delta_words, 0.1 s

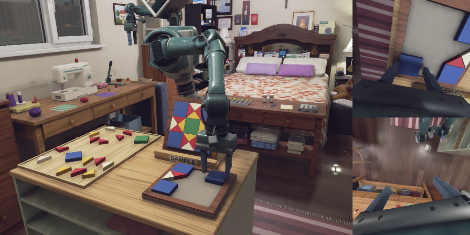R -284 80 1844, 0 100 0, -13 0 -99, 110. L 108 416 746, 0 100 0, -89 0 46, 62. Base. Camera 461, -1 31 95, 100 3 0

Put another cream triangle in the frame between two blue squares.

R away 1 L left 29 up 15 away 9 cw 1 close 25 B500500500
